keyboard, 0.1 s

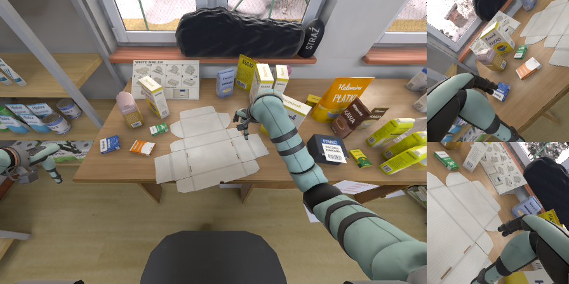R 107 464 413, 3 100 -3, -34 4 94, 81, tips 13 -10 103, 18 89 104, 3 90 105. L -439 426 230, 0 100 0, 0 0 -100, 81, tips 13 10 103, 18 -89 104, 3 -89 105. Base. Head 0 48. Camera 1396, 0 80 60, 100 0 0

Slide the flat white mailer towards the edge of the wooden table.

R> d9 f5 s5 k2 e1
